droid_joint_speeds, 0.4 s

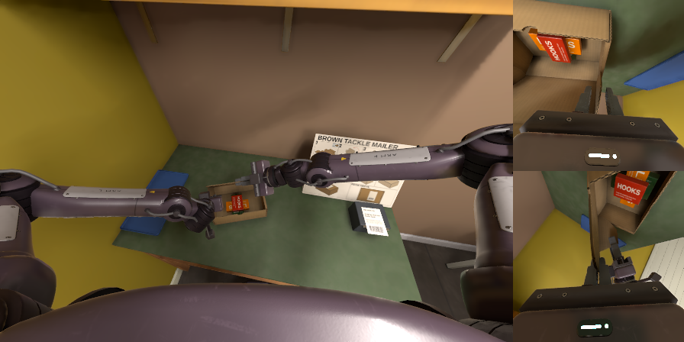R joints 93 36 -123 108 -1 3 39, 471 76 254, 18 83 -53, -82 -17 -55, 2. L joints 74 54 -115 122 -33 -68 143, 459 201 149, 67 15 -72, -22 98 0, 26. Torso joints 904. Base. Head 2 52. Camera 131 4 758, 61 2 -79, 4 -100 0

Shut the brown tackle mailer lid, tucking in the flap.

[0.01, 0.00, 0.01, -0.01, -0.02, 0.03, 0.03, 1.00, -0.23, 0.14, 0.39, 0.26, -0.43, -0.15, 0.14, 0.76, 0.000, 0.000, 0.000, 0.000, 0.00, 0.00]
